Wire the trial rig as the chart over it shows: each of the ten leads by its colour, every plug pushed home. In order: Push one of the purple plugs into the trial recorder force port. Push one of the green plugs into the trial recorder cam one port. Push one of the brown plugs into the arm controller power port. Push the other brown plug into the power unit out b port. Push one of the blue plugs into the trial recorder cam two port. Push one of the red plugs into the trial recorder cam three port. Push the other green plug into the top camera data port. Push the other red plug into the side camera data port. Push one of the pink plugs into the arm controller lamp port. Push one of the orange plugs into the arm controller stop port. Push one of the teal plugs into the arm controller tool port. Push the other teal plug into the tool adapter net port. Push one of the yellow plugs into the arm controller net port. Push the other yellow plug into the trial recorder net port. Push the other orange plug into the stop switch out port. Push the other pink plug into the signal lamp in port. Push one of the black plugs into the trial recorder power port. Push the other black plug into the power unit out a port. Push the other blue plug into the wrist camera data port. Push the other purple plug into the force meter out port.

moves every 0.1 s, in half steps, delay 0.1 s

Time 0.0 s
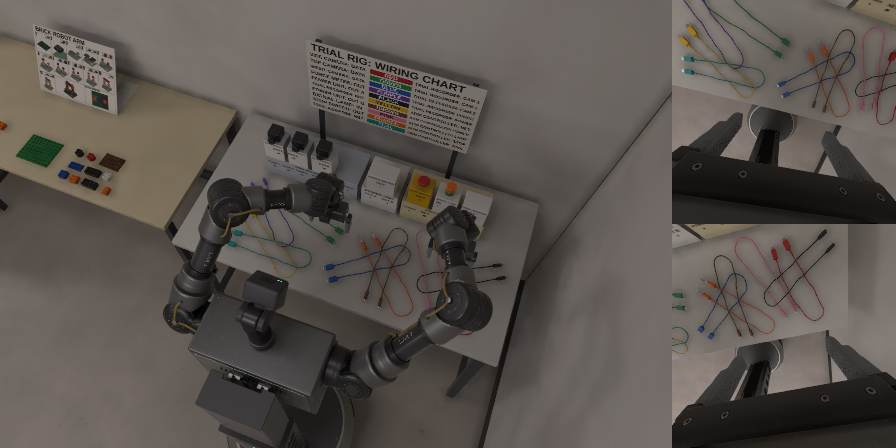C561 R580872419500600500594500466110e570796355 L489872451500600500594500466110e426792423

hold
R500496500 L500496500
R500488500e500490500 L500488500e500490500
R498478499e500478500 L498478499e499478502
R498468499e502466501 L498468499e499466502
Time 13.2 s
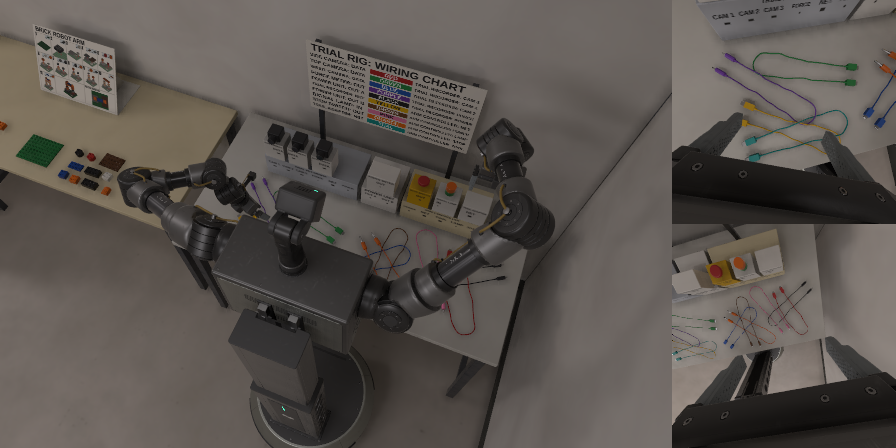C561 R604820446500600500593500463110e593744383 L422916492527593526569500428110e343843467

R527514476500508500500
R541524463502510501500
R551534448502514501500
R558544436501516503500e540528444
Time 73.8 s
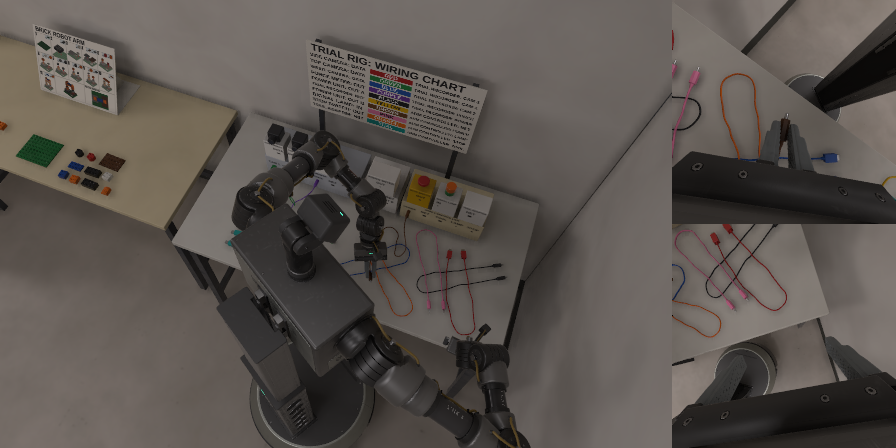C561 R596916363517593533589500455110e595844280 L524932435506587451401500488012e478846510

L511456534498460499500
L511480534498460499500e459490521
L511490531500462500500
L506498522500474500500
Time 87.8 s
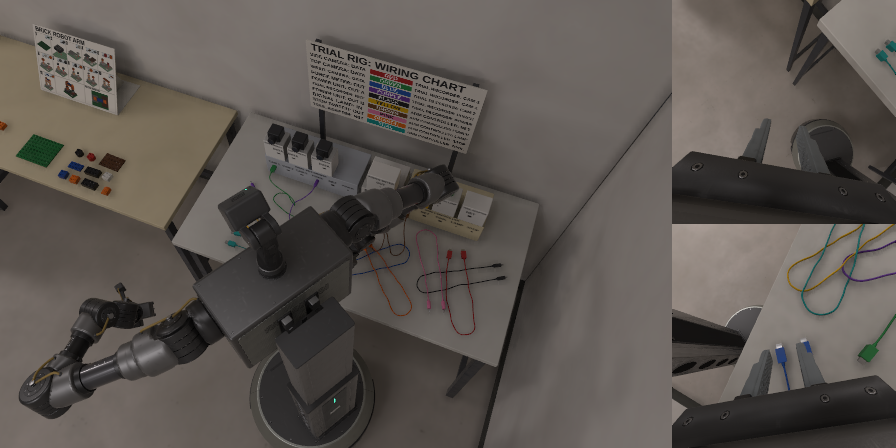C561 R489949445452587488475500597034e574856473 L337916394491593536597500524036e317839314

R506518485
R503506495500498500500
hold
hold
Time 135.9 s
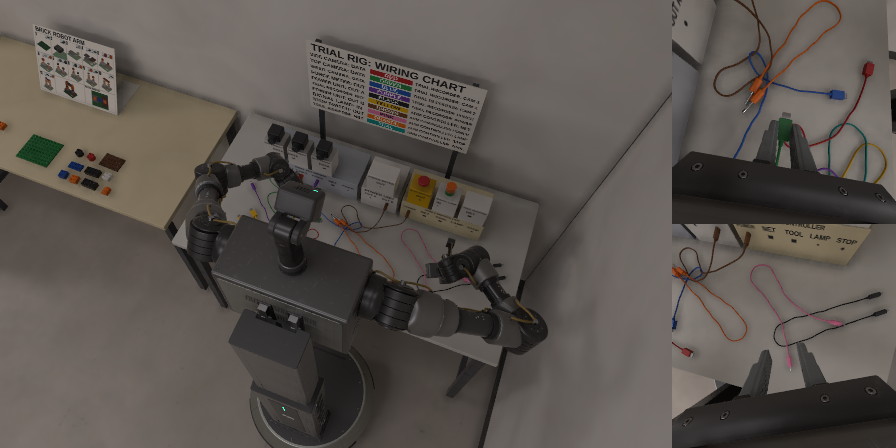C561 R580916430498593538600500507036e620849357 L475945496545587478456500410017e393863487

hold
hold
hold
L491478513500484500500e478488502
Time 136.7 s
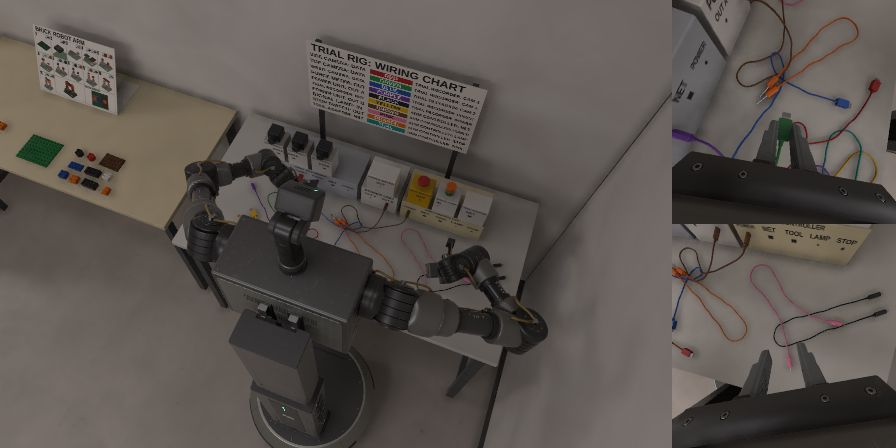C561 R580916430498593538600500507036e620849357 L472938501548587488476500403017e386861486

L478482536500460500500
L476486535500460500500
L476486535500460500500
L472488535500460500500
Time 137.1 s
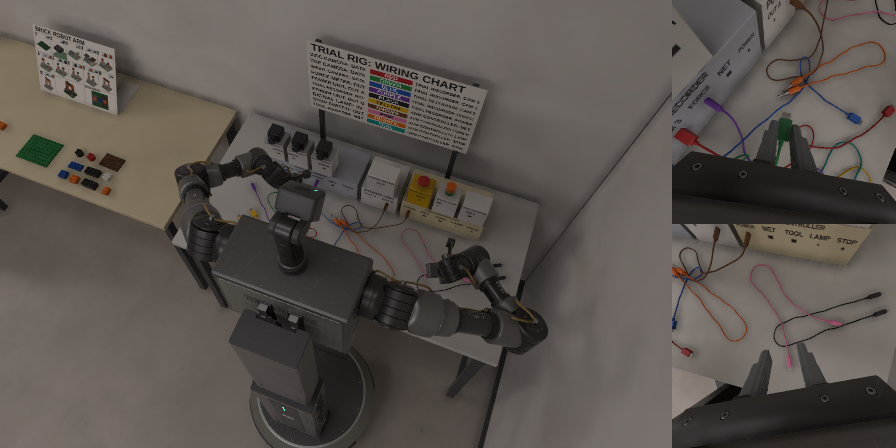C561 R580916430498593538600500507036e620849357 L467934510550587504508500400017e377861483

L474488536500460500500
L474488536500460500500
L475488534500460500500
L475488534502462501500
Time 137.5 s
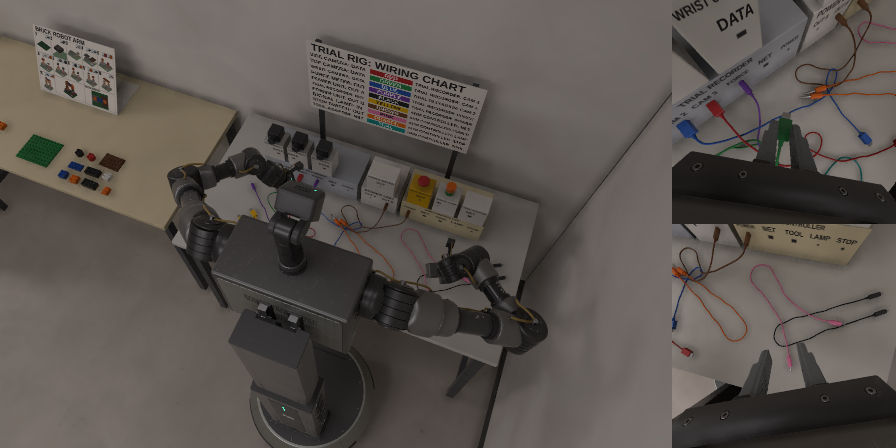C561 R580916430498593538600500507036e620849357 L462932516547587516532499405017e374860482

L474488536502462501500
L475490534500460500500
L472490535500460500500e493494501
L473490533500460500500e496494503
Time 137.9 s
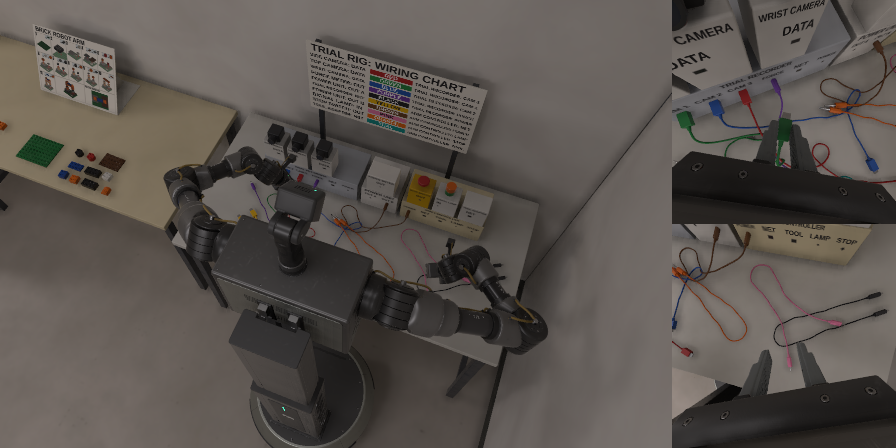C561 R580916430498593538600500507036e620849357 L456929524540587530560500420017e371860480

L474488536500460500500e501496503
L475488537500460500500e507498504
L476490539500462500500
L481490544500460500500
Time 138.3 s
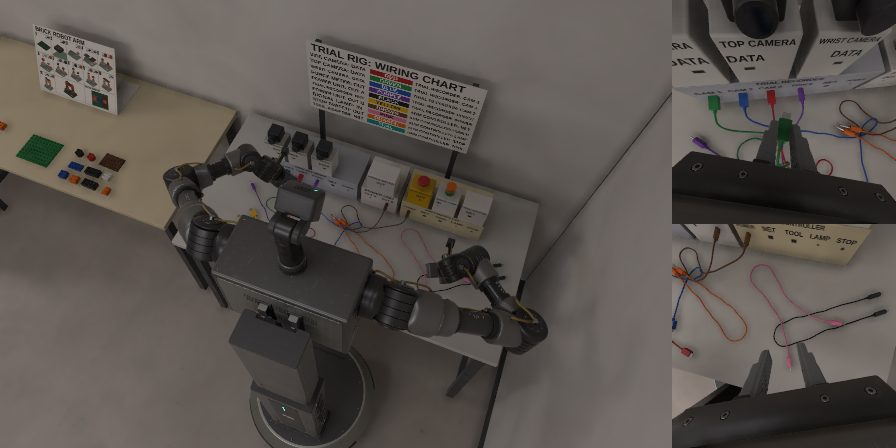C561 R580916430498593538600500507036e620849357 L451927532530587540580500440017e371859481

L482490545500462500500
L487490545502466501500
L490492543502474501500
L499496536500486500500
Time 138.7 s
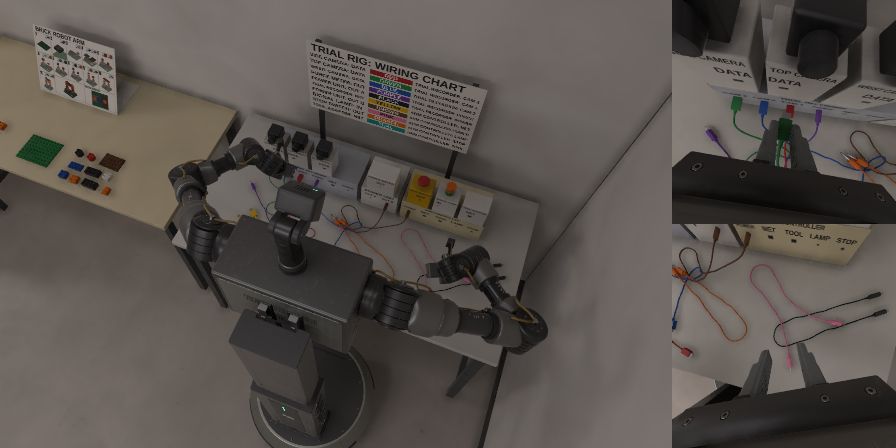C561 R580916430498593538600500507036e620849357 L448925540520586546591500459017e375859483

L504498530
L505498516500498500500
L504498505
hold
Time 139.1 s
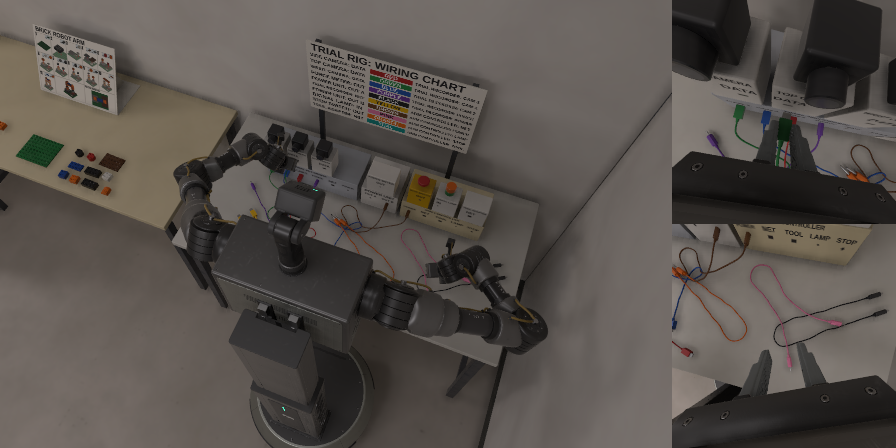C561 R580916430498593538600500507036e620849357 L449925545518587546593500464017e379859485

hold
hold
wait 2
L499500506
L499500511
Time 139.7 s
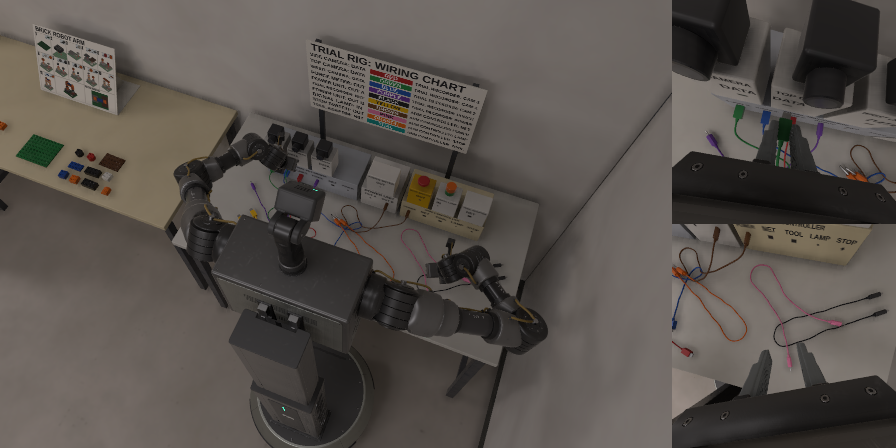C561 R580916430498593538600500507036e620849357 L449925545518587547593500464017e379859485

L501500514
L504500514
L507498515
L508498518
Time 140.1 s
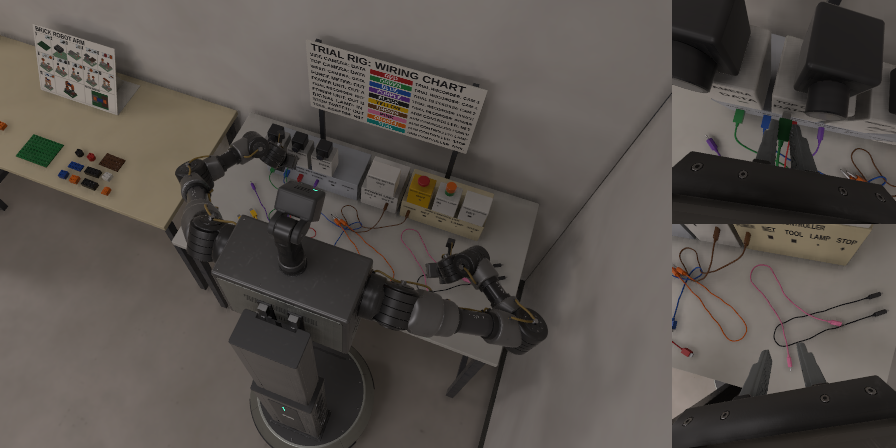C561 R580916430498593538600500507036e620849357 L449925548518587546593500464017e381859486

L507498520
L510498524
L509498521503500499500
hold
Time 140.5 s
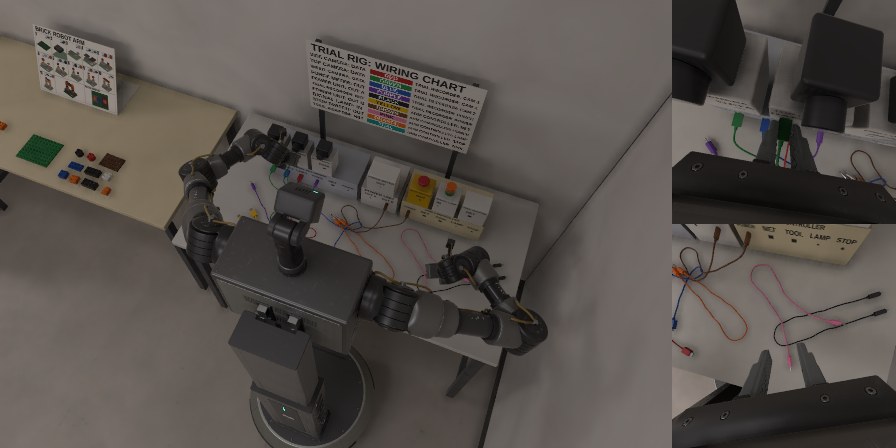C561 R580916430498593538600500507036e620849357 L450925550518587545593500463017e383859487

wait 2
L502500508
L502500505
L502500508
R502500501 L504500514
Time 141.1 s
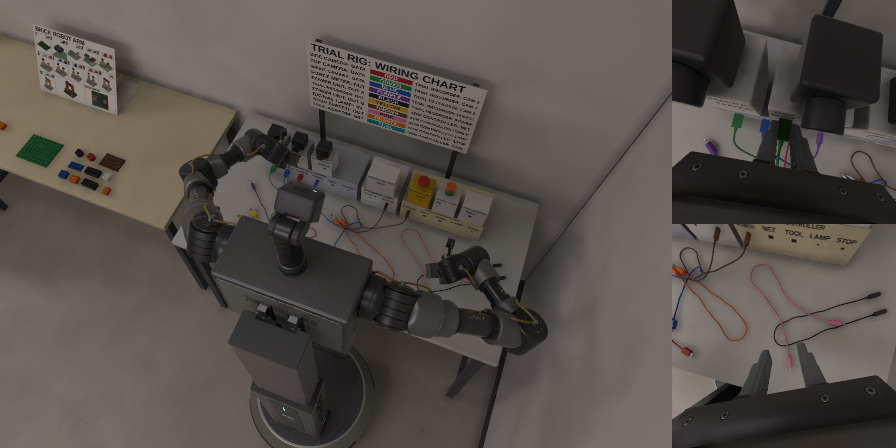C561 R580916430498593538600500507036e620849357 L450925550518587546593500463017e383859487

L506500519
R500502504 L506500522
R501502507
L508500523
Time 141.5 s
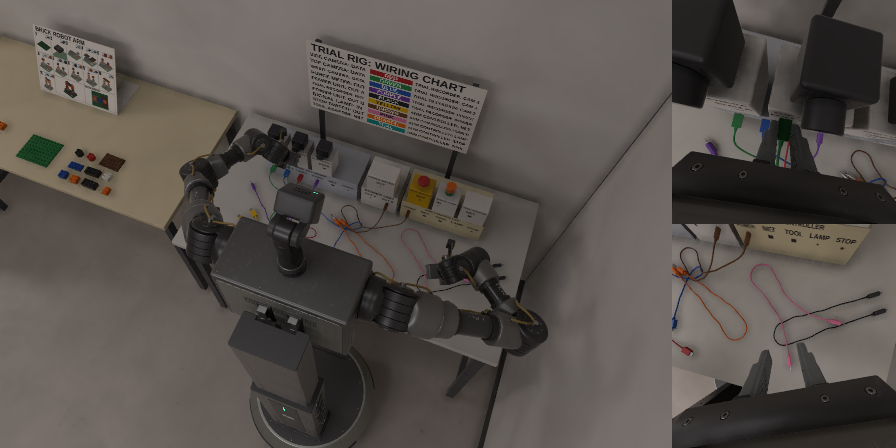C561 R580916430498592538600500507036e620849357 L450925550518588545593500463017e384858487

R502502505
hold
hold
L501500510
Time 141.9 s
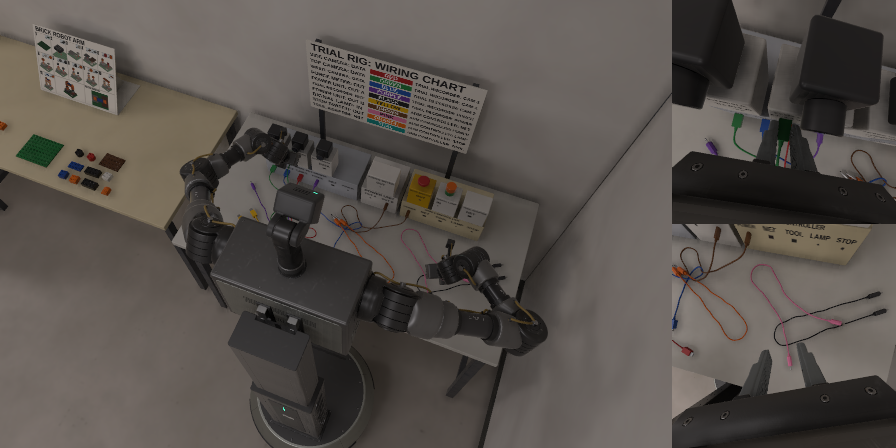C561 R580916430498592538600499507036e620849357 L450925550518588544593500463017e385858487

L498500499
L497500496
L496500498
hold
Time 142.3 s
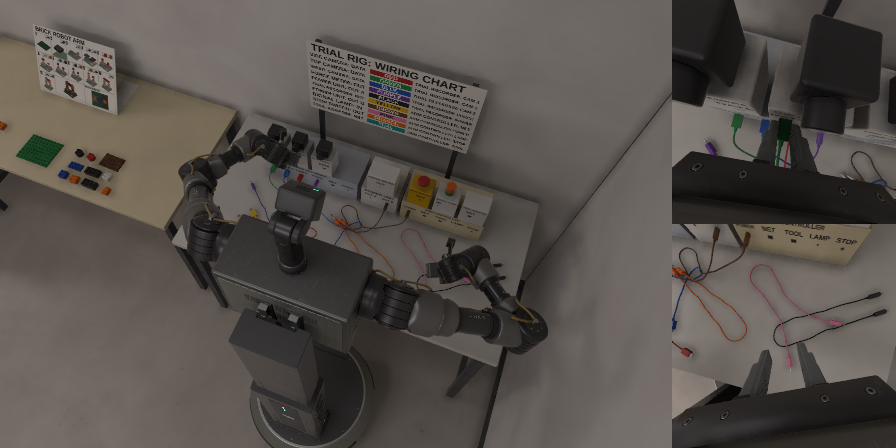C561 R580916431498593537600500507036e620849357 L450925550518587546593500463017e382859486

hold
hold
L498500499500500500515
L496500498500500500513
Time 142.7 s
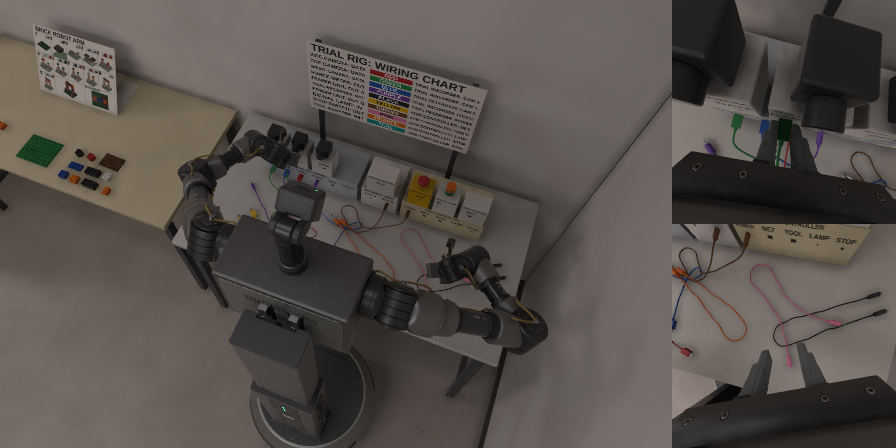C561 R580916430498593538600500507036e620849357 L450925550519587547593500463017e382859486

hold
hold
L499500490e495494502
L496502475500502500500
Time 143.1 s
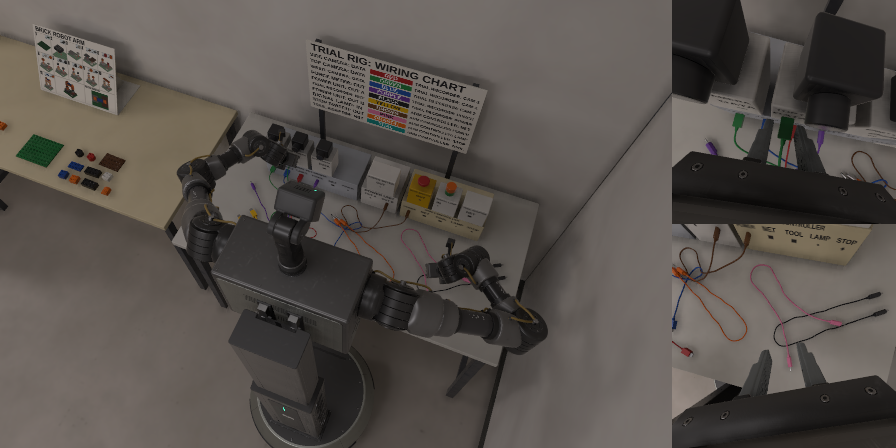C561 R580916430498593538600500507036e620849357 L449925549519586547593500463030e382859486

L498502453500512500500
L506504435500526500500
L515502422500536500500
L526506411500540500500
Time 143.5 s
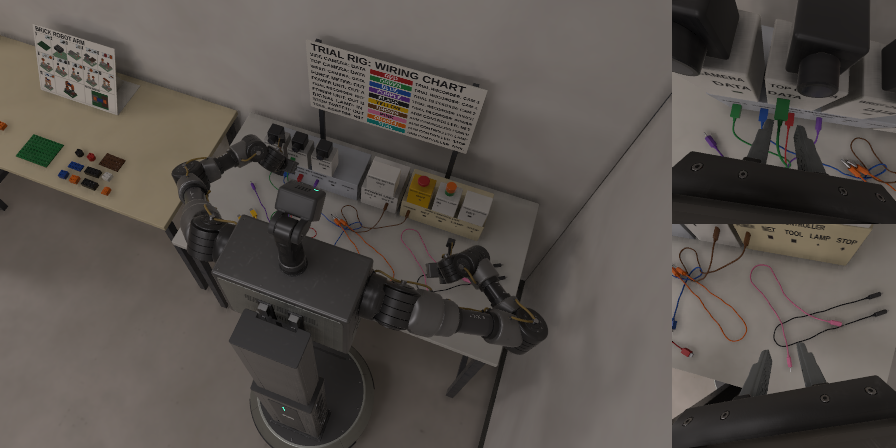C561 R580916430498593538600500507036e620849357 L450925541522586545590500455030e377859484

L535504407500542500500
L537506404500542500500
L540504406498540499500
L540504406498540499500
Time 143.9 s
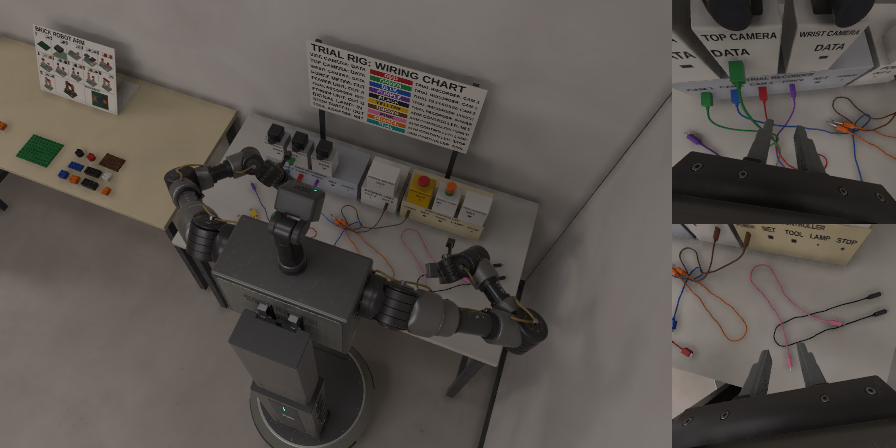C561 R580916430498593538600500507036e620849357 L457927520535586536570500429030e371861479

L541504408500540500503
L543506409500540500500e511508501
L546504411500540500500e517510502
L546504411500542500500
